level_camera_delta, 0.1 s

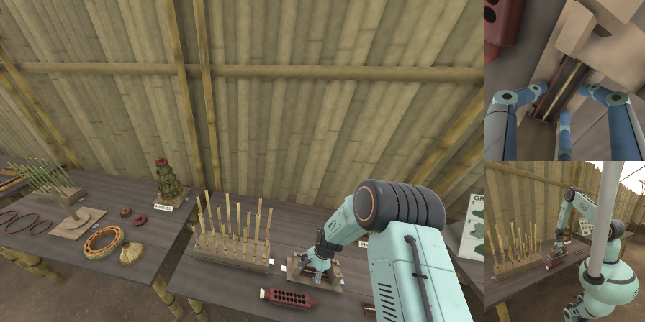R 324 823 338, 1 100 2, 20 -2 98, 53, tips 0 -39 147, 27 18 146, -28 17 146. Base. Head 11 34. Camera 854, 0 56 83, 100 0 0

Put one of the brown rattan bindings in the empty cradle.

R500494500500500500530t500488499i515508500m485507500 B500500500
